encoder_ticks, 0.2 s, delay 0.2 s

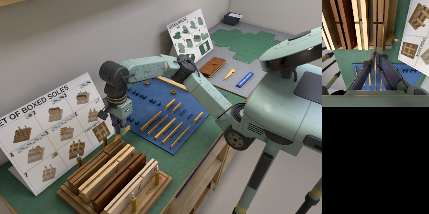R joints 7 119 -73 86 -61 108 -2, 578 333 176, -1 -1 -100, 100 1 -1, 2. Torso joints 598. Base. Camera 92 779 831, 44 -63 -64, -80 -59 3
2123,3398,1222,3024,1357,3276,2025,2,598,0,0,2048

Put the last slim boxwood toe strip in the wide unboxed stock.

2055,3388,1177,2978,1326,3254,2023,0,598,0,0,2048
